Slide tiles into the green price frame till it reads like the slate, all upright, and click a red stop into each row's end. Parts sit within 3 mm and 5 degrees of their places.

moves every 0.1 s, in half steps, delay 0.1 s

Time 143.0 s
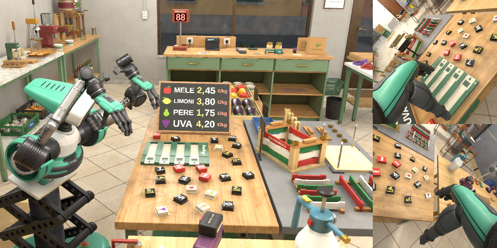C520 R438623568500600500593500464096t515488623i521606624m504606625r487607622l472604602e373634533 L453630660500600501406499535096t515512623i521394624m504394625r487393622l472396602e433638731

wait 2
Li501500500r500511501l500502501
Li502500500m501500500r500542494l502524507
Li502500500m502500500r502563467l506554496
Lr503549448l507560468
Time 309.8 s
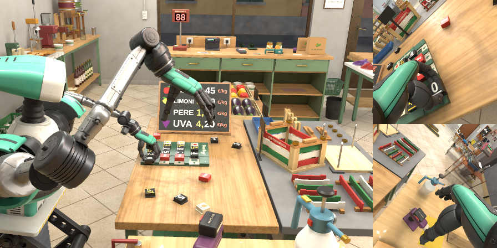C520 R504578475500600500600500500096t515488623i521606624m504606625r487607622l472604602e442584422 L459687636501600499400501501032t515475624i523429625m506429625r490458556l478458551e357606636

L502502524
L500502530
L499502534
L500502532t500485496i500507498m500508497r500499500
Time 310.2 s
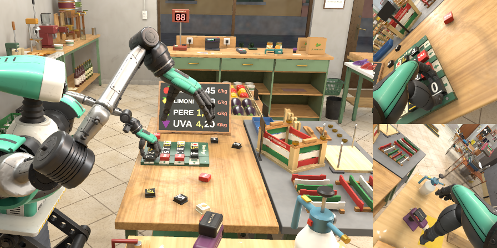C520 R504578475500600500600500500096t515488623i521606624m504606625r487607622l472604602e442584422 L460687641500600499400500502032t515476624i523429625m506429625r490458556l478458551e358607637

L500500525t500495499i500502499m500503499
L499500518t500501500i500499500m500499500r500501500
L500500509t500501500i500499500m500499500r500501500
Lt500502500i500498500m500498500
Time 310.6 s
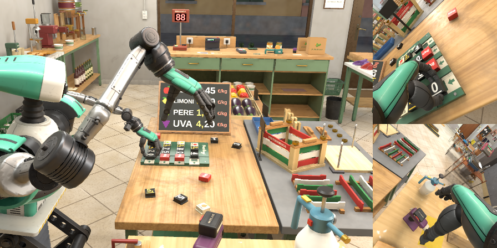C520 R504578475500600500600500500096t515488623i521606624m504606625r487607622l472604602e442584422 L460687646499600499400499501035t515477624i524428625m507428625r490458556l478458551e359608637

L500500500t500502500i500498500m500498500
Lt500505500i500496500m500495500r500500501l500501501
Lt500507500m500497500r500502503
L500500500t500507500r500501506l501502505
L500498500m500498500r500501504l500501503
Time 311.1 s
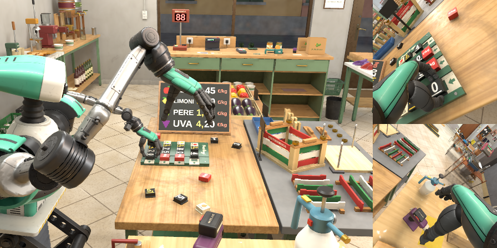C520 R504578475500600500600500500096t515488623i521606624m504606625r487607622l472604602e442584422 L460687646499600499400499501043t515482624i524424625m507424625r490459557l478459552e359608637

L500486500t500501500r500500503l501501506
L501470503500498500500t500499500r500500502
L499454513500484500500r500500502e483496493
L500444530500466500500t500502500i500496500m500497500r500500502e486490492
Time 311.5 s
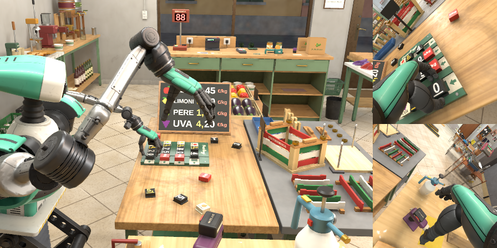C520 R504578475500600500600500500096t515488623i521606624m504606625r487607622l472604602e442584422 L460684647499600499400499501048t515485624i524423625m507422625r490460563l479460558e358607637

L500452557500450500500t500505500i500494500m500495500r500500502l500500501e491490495
L501468585500438500500
L502482599500432500500r500500502
L503492602500432500500
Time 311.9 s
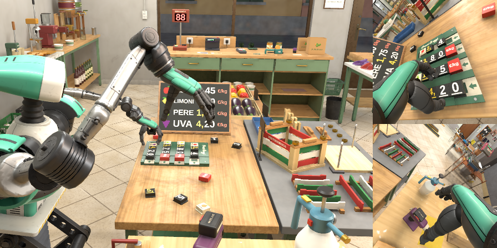C520 R504578475500600500600500500096t515488623i521606624m504606625r487607622l472604602e442584422 L460675658500600499406500467056t515488624i524418625m507418625r490460565l479460559e356605636

L503498602500432500500
L503500602500432500500
L501502601502432501500
L502502604502432501500
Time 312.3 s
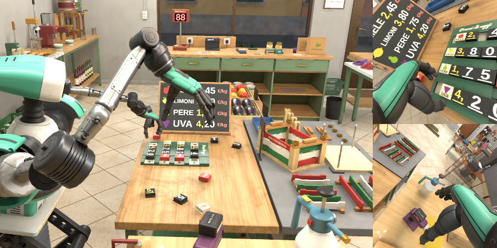C520 R504578475500600500600500500096t515488623i521606624m504606625r487607622l472604602e442584422 L460674680500600498434499425058t515489624i524417625m507417625r490460566l479460559e364606639

L503504602502432501500
L502506599502432501500
L503510589502440501500
L502512574502450501500
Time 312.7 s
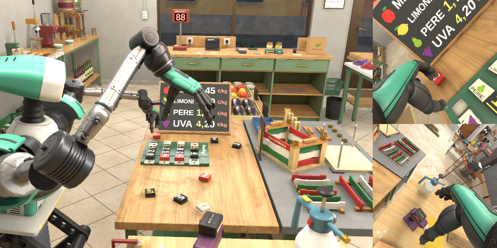C520 R504578475500600500600500500096t515488623i521606624m504606625r487607622l472604602e442584422 L461674703500600499479499402058t515489624i524417625m507417625r490460566l479460559e379610643

L501512551502464501500
L500510530502478501500
L499506513502490501500
hold
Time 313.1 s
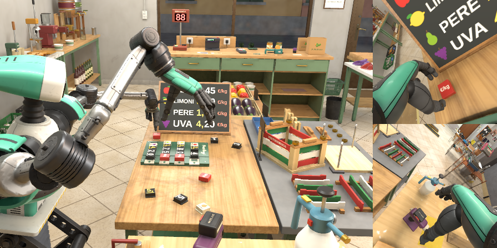C520 R504578475500600500600500500096t515488623i521606624m504606625r487607622l472604602e442584422 L461676715500600500507499400058t515489624i524417625m507417625r490460566l479460559e391615643

hold
hold
L502514501
L503530504
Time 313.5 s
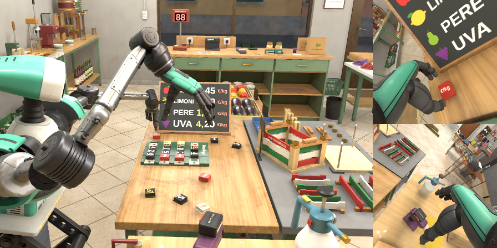C520 R504578475500600500600500500096t515488623i521606624m504606625r487607622l472604602e442584422 L461677715500600500508500400058t515489624i524417625m507417625r490460566l479460559e392615643

L503540502
L502540501t500496500i500503500m500503500
L500534500t500494500i500509500m500508500
L500522500i500511500m500510500
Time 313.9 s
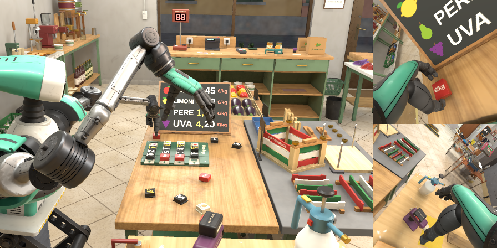C520 R504578475500600500600500500096t515488623i521606624m504606625r487607622l472604602e442584422 L462686716500600500508500400054t515488624i524419625m507419625r490460566l479460559e395617643

L500512500t500495500i500505500m500505500
Li500503500m500504500
Lt500498500m500501500
Lt500491499i499506499m500505499r500499498l500500498
Lt501482497i499509498m499508497r500500497
Lt501480496i499510498m499510497l501500497
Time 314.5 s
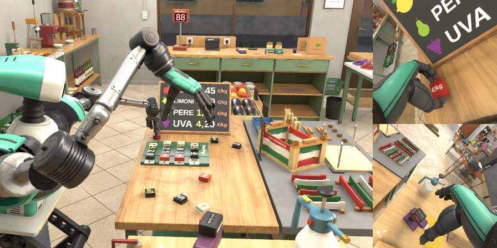C520 R504578475500600500600500500096t515488623i521606624m504606625r487607622l472604602e442584422 L462688716500600500508500400041t515483624i524427625m507427625r490460566l479460559e395618643

Lt502479496i499511498m499511497r500500497
L498488499r500500497l501500498
L499472497500502500500r500500497l500500498
L500450488500514500500r499500497l500500498
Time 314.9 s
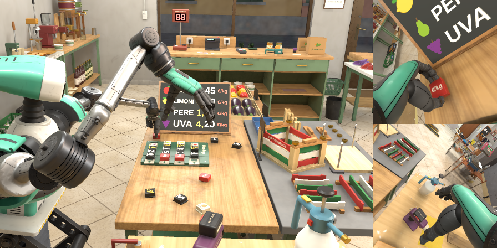C520 R504578475500600500600500500096t515488623i521606624m504606625r487607622l472604602e442584422 L462687716500600500508500400039t515482624i524428625m506428625r491460562l479460556e395617643

L499438472500530500500
L497446443500544500500t501480496m500509498r500499497l500499498e424472501
L497460416500554500500e415474496
L497478400500558500500
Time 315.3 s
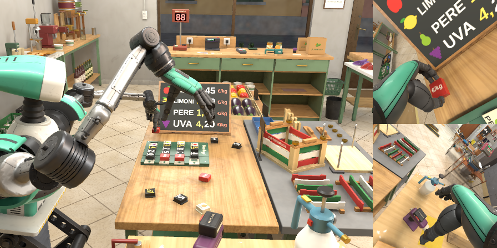C520 R504578475500600500600500500096t515488623i521606624m504606625r487607622l472604602e442584422 L462676709500600500488500401039t515482624i524428625m506428625r490460559l479460553e384612643

L498490396500560500500t501481496i499509498r499499499l500499498
L498498396499560502500t501482496m500508497r499499499
L498500396497560501500t501482497
L499500394497560501500t501483497r500499499
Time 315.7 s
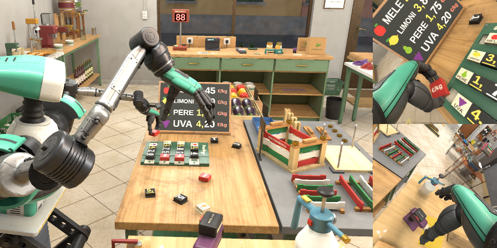C520 R504578475500600500600500500096t515488623i521606624m504606625r487607622l472604602e442584422 L461673687499600501447501415039t515482624i524428625m506428625r490459557l478459551e368607640

L499500394498560499500e459490484
L498502396498558499500e460498485
L498504396498558499500
L498508396497560501500
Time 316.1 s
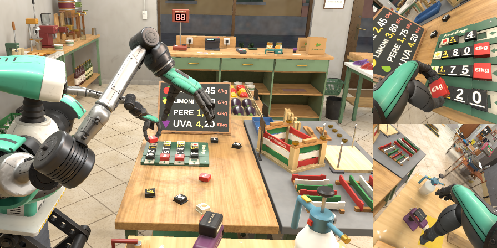C520 R504578475500600500600500500096t515488623i521606624m504606625r487607622l472604602e442584422 L461673665500600501416501446039t515482624i523429625m506428625r490458556l478458551e359605637

L499510399499558502500
L500516410500552500500
L499520424498544499500
L499518449497532501500
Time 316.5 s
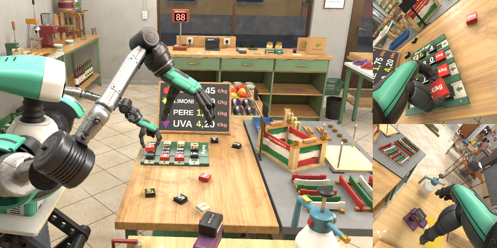C520 R504578475500600500600500500096t515488623i521606624m504606625r487607622l472604602e442584422 L460675644500600501401500484039t515482624i523429625m506428625r490458556l478458551e355603635

L500512470497520501500
L501506487
hold
hold
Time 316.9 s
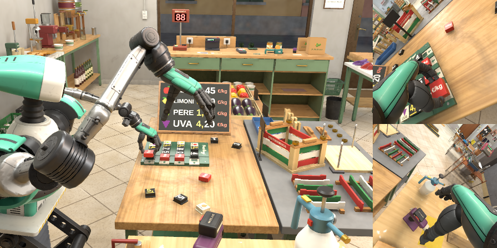C520 R504578475500600500600500500096t515488623i521606624m504606625r487607622l472604602e442584422 L460678636500600500400500501039t515482624i523429625m506428625r490458556l478458551e356604636

L500500500500500500500
L500502500501500498500
L500514500504500493500e492506498
L500526500510500487500
L498526499512500486500
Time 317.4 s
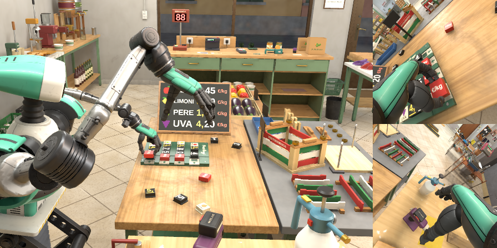C520 R504578475500600500600500500096t515488623i521606624m504606625r487607622l472604602e442584422 L460679636502600501400502501039t515482624i523429625m506428625r490458556l478458551e355604635

L497518501511500488500
L498510512507500492500
L499502527
L499500534
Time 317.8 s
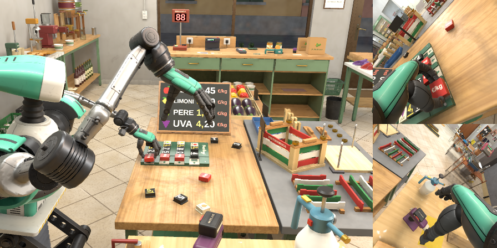C520 R504578475500600500600500500096t515488623i521606624m504606625r487607622l472604602e442584422 L460683637511599508401510502039t515482624i523429625m506428625r490458556l478458551e354604635

L500500532
L501500523
L498502515
L499506506t500482496m500508498r500499500
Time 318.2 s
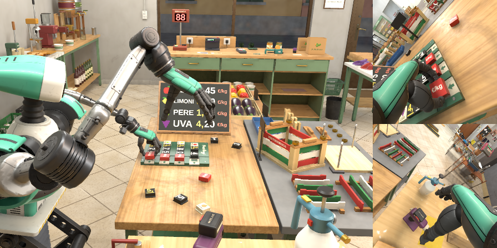C520 R504578475500600500600500500096t515488623i521606624m504606625r487607622l472604602e442584422 L460684643511599508401510502039t515482624i523429625m506428625r490458556l478458551e355603635

L499508502
L496506495499500502500
L494502494496500503500
L497502498491500509500
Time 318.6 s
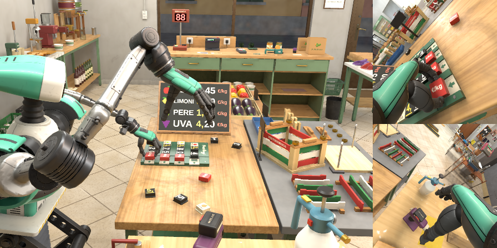C520 R504578475500600500600500500096t515488623i521606624m504606625r487607622l472604602e442584422 L460685644510599508401510502039t514482624i524428625m507428625r490457556l478458551e355603635

L503504504488500514500t502482497
L506506506488500514500
L506504506490500510500
L503508502
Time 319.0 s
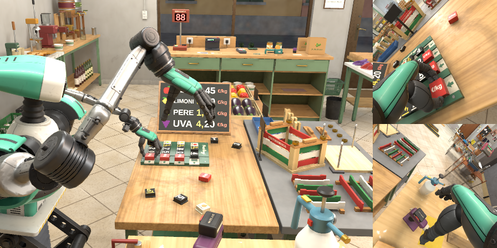C520 R504578475500600500600500500096t515488623i521606624m504606625r487607622l472604602e442584422 L460686644503600501400503501039t514482624i523428625m507427625r490457556l478458551e358604637

L502512501
hold
L500510500499500502500
Lt503481496m499509497
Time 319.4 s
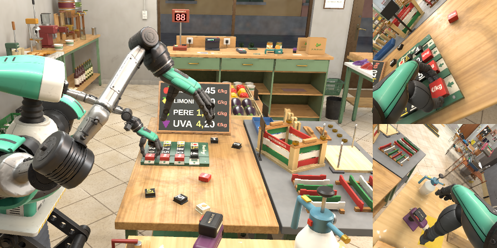C520 R504578475500600501600500500096t515488623i521606624m504606625r487607622l472604602e442584422 L460686644501600499400501501039t514482624i524428625m507428625r490457556l478458551e360605637

hold
hold
L500504500t503478495i499510498m500510497
L500498500t504476495i499511498m500511497
L500494500
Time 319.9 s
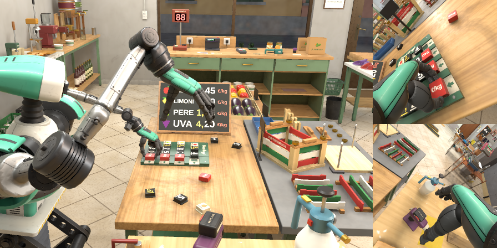C520 R504578475500600500600500500096t515488623i521606624m504606625r487607622l472604602e442584422 L461686644500600498400500501039t514482624i524429625m506428625r490457556l478458551e360605638

L501492498m499511497
Lt503478496m499510497
Lt503481496i499509498m499509497
Lt503483497i499508499m500508498
Lt503485498i499507499m500507498
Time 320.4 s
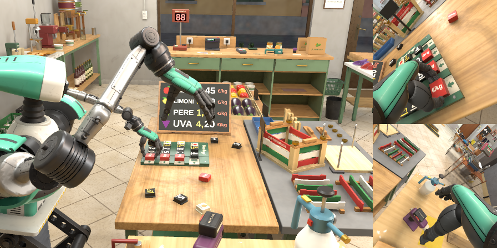C520 R504578475500600500600500500096t515488623i521606624m504606625r487607622l472604602e442584422 L461686645499600498400500501039t515482624i524428626m506428625r490457556l478458551e360605637

L500492500t503487498i499506499m500506498
L498486499t502489498i500505498m499505498
L499478497t502490499i500504499
L499470497m500504499
L498468499t501486498i499507499m500506499
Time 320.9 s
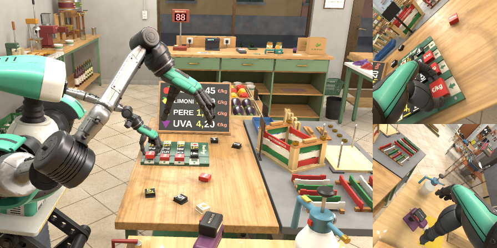C520 R504578475500600500600500500096t515488623i521606624m504606625r487607622l472604602e442584422 L461683644500600498400500501040t516483624i524428625m506428625r490457556l478458551e359604637

L497474496500500500500t501481496i499509498m500508498
L499484493t501482496
L499494493i499510498m500509497
Lt500483497m500509498
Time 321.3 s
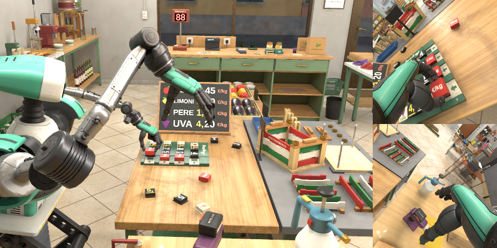C520 R504578475500600500600500500096t515488623i521606624m504606625r487607622l472604602e442584422 L461678643500600498400500501039t516482624i524428625m506428625r490457556l478458551e357603636

Lt500484497
Li499509498
L500502500502500501500t500485498i499508499m499508498
L500512500508500507500
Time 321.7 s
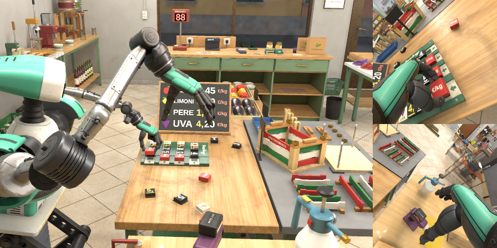C520 R504578475500600500600500500096t515488623i521606624m504606625r487607622l472604602e442584422 L460678643500600498400500501039t516482624i524428625m506428626r490457556l478458551e357603636

L502524501514502512500t500486498m500507498
L502524501516502513500t501487498i500506499m500506498
L503518499514500512500t501489498m500505498
L501510498t500490499i500505499m500504499
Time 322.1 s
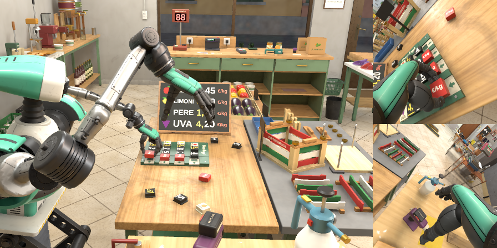C520 R504578475500600500600500500096t515488623i521606624m504606625r487607622l472604602e442584422 L460682644492599508400492501040t515483625i524429626m506428626r490457556l478458551e361602637

L500504500t500491499i500504499
L500502504t500490498i499505499l500500501
L499504506t501489498m500505499
L500506504t501488498
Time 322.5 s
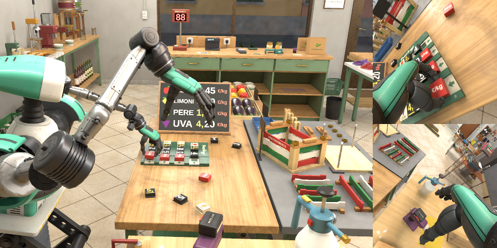C520 R504578475500600500600500500096t515488623i521606624m504606625r487607622l472604602e442584422 L461684644490599510400490501040t515483624i524428626m506428626r490457556l478458551e363602638

L502508501t501486498i499507499m500507498
L505506496t501485498l500500499
L506502494497500496500
L502502497491500491500t501486498
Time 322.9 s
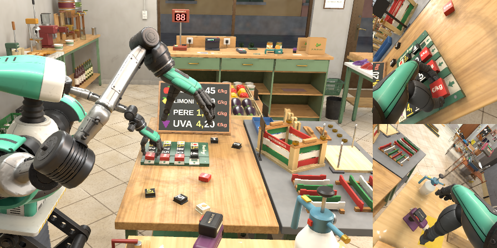C520 R504578475500600500600500500096t515488623i521606624m504606625r487607622l472604602e442584422 L461685644490599509400490501040t515483624i523428626m507428626r490457556l478458551e364602638

L495502504486500488500
L493502508486502488500t501488498i500505499m499505499
L493504508490500490500t501489499
L495510504
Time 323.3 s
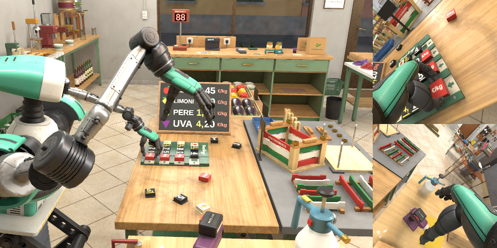C520 R504578475500600500600500500096t515488623i521606624m504606625r487607622l472604602e442584422 L461686645499600501400499502040t515483624i524429626m506428626r490457556l478458551e361603638

L497514501499500497500t501490499i500505499m500505499
L497514501
Lm500504499l501500501
Lt500489498m500505498
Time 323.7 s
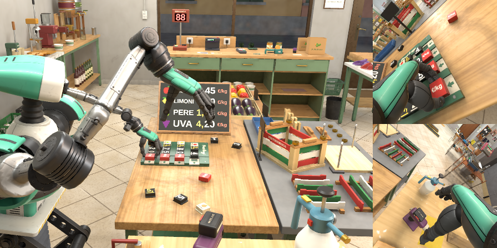C520 R504578475500600501600500500096t515488623i521606624m504606625r487607622l472604602e442584422 L461686645501600500400501502040t515483625i524428626m506428626r490457556l478458551e360603637

Lt500488498i499506499
Lt500486498i499507499m500506499
L500504500t501483497i499508498m500508498
L500498500t501481497i499509498m500509498
L500494500499500502500l500500499
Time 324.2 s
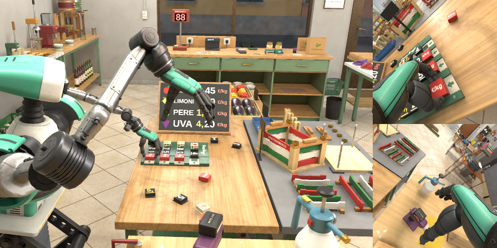C520 R504578475500600500600500500096t515488623i521606624m504606625r487607622l472604602e442584422 L461686645501600500400501502039t515482624i524429625m507428625r490457556l478458551e360603637

L500492500t501482497
Lt501484497m499508498
Lt500486498i499507499m499507498
Lt500488498i499506499m499506498
Lt500490498i499505499m500505498
Lt500492499i500504499m500504499
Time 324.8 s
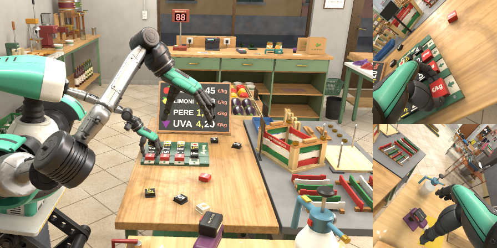C520 R504578475500600500600500500096t515488623i521606624m504606625r487607622l472604602e442584422 L461686645500600499400500502041t515484625i524428626m506428626r490457556l478458551e360603637

L500496500t500497500i500501500m500501500
L500498500t500501500i500499500m500499500
Li500499500m500499500
Lt500501500i500498500m500498500
Lt500502500i500497500m500497500
Lt500505500i500493500m500493500r500501501l500501501
Lt500504500r500502504l501503503
Lt500500499l500501504
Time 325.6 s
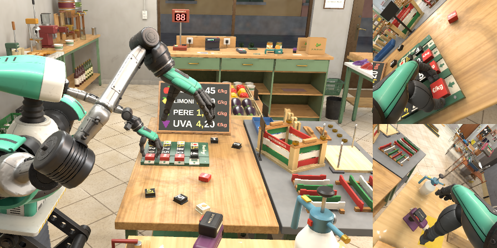C520 R504578475500600500600500500096t515488623i521606624m504606625r487607622l472604602e442584422 L461686645500600499400500502049t515487625i524423626m507423626r490457556l478459551e360603637

L498498499t500498500r500502504l501501503
L498488499r500501505l501500505
L502472497500502500500m500500499e489504496
L507452483500506500500r500499503l500500503
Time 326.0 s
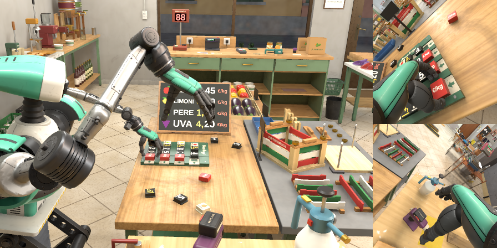C520 R504578475500600500600500500096t515488623i521606624m504606625r487607622l472604602e442584422 L461685645500600499400500502053t515487625i524420626m507419626r490460562l479461556e360603637

L512442466500512500500i500501500m500501500r500500502l500500502
L528452433500518500500t500499500
L542470404500522500500
L548486389500526500500
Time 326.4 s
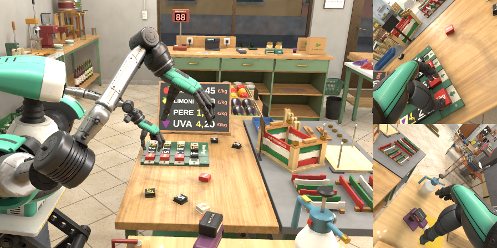C520 R504578475500600500600500500096t515488623i521606624m504606625r487607622l472604602e442584422 L464674637501600499400501510052t515487625i524420626m507420625r490460566l479461559e359603637

L549496388500526500500
L549500388500526500500
L547500387500526500500
L546498388500524500500
